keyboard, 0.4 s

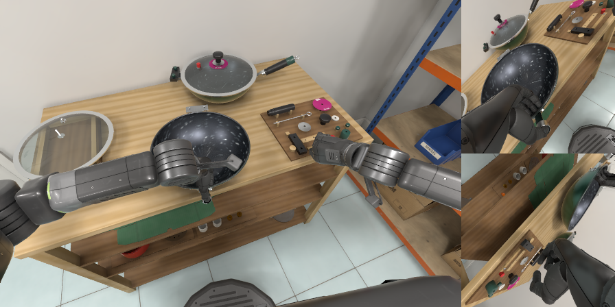R 288 510 430, 39 43 82, -88 43 19, 6, tips 17 32 106, 18 62 108, 6 44 74, -10 41 66, -22 39 60. L -62 540 296, 10 97 -21, 0 -21 -98, 34, tips 15 -22 124, 21 -73 125, 4 -69 125, -12 -68 121, -28 -70 109. Base. Head -10 52. Camera 631, 0 79 61, 100 0 0

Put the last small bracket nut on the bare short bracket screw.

R> d18 f10 w30 k11 e11 j13 L> x15
